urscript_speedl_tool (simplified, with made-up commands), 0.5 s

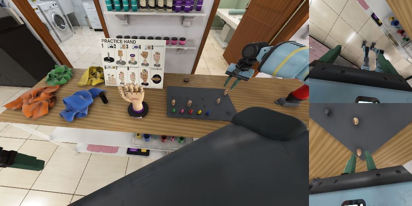R 455 423 479, -1 100 0, -80 0 61, 28. L -329 279 14, 0 100 0, 91 0 41, 110. Base. Head -24 51. Camera 1312, 0 78 63, 100 0 0

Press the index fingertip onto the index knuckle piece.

right: speedl(in_tool([-0.019, -0.017, 0.020, 0.01, -0.01, -0.04]), a=5)
right: rq_move(191)
left: speedl(in_tool([0.000, 0.000, 0.000, 0.00, 0.00, 0.00]), a=5)
left: rq_move(0)
set_base([0.000, 0.000, 0.000])
set_head([0.00, 0.00])
